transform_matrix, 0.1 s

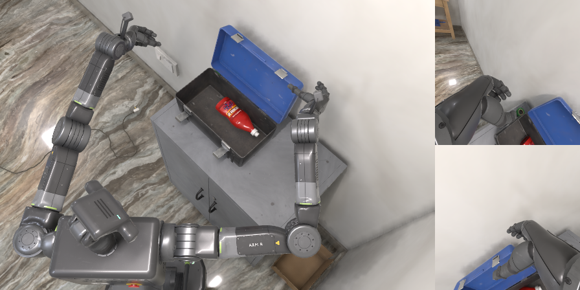R 496 -587 440, 88 32 -35, 23 -93 -27, 92, tips 15 -7 125, 21 100 126, 4 100 125, -13 101 122, -27 98 106. L 720 -76 384, 22 -77 -61, -86 -44 26, 34, tips 15 -23 125, 21 -71 125, 4 -72 125, -12 -72 121, -27 -74 109. Camera -178 -299 1465, 41 -1 -91, 1 -100 1
right matrix: 0.412 0.233 0.881 0.496 -0.155 -0.934 0.320 -0.587 0.898 -0.269 -0.349 0.440; gripper: 0.092; thumb: 0.015 -0.007 0.125; index: 0.021 0.100 0.126; middle: 0.004 0.100 0.125; ring: -0.013 0.101 0.122; little: -0.027 0.098 0.106
left matrix: 0.466 -0.858 0.216 0.720 -0.465 -0.445 -0.766 -0.076 0.753 0.256 -0.606 0.384; gripper: 0.034; thumb: 0.015 -0.023 0.125; index: 0.021 -0.071 0.125; middle: 0.004 -0.072 0.125; ring: -0.012 -0.072 0.121; little: -0.027 -0.074 0.109

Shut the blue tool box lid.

right matrix: 0.416 0.249 0.875 0.498 -0.143 -0.932 0.334 -0.589 0.898 -0.264 -0.352 0.430; gripper: 0.091; thumb: 0.015 -0.006 0.125; ring: -0.012 0.100 0.122; little: -0.028 0.100 0.105
left matrix: 0.465 -0.858 0.216 0.720 -0.464 -0.445 -0.766 -0.075 0.754 0.256 -0.605 0.385; index: 0.021 -0.072 0.125; ring: -0.013 -0.072 0.122
